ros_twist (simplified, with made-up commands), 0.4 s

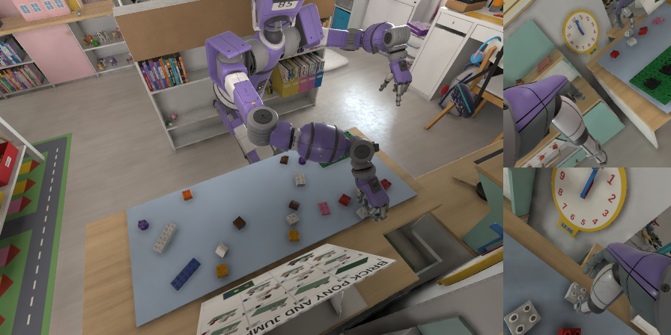R 722 -151 58, 0 0 -100, 98 -20 0, 51, tips 15 14 125, 24 80 125, 6 80 126, -10 40 66. L 500 311 162, 0 0 -100, -90 43 0, 71, tips 15 12 123, 15 -104 124, 6 -44 74, -10 -41 66. Base. Camera 789 -665 753, -51 38 -77, 65 76 -5

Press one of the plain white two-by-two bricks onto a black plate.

right_twist: {linear: {x: 0.000, y: -0.003, z: -0.020}, angular: {x: 0.00, y: 0.00, z: 0.00}}
right_gripper: {position: 0.050}
right_thumb: {thumb_x: 0.000, thumb_y: 0.004, thumb_z: 0.000}
right_index: {index_x: 0.000, index_y: -0.004, index_z: 0.000}
right_middle: {middle_x: -0.002, middle_y: -0.005, middle_z: 0.000}
right_ring: {ring_x: 0.000, ring_y: 0.000, ring_z: 0.000}
left_twist: {linear: {x: 0.000, y: 0.000, z: 0.000}, angular: {x: 0.00, y: 0.00, z: 0.00}}
left_gripper: {position: 0.071}
left_thumb: {thumb_x: 0.000, thumb_y: 0.000, thumb_z: 0.000}
left_index: {index_x: 0.000, index_y: 0.000, index_z: 0.000}
left_middle: {middle_x: 0.000, middle_y: 0.000, middle_z: 0.000}
left_ring: {ring_x: 0.000, ring_y: 0.000, ring_z: 0.000}
cmd_vel: {linear: {x: 0.000, y: 0.000}, angular: {z: 0.000}}
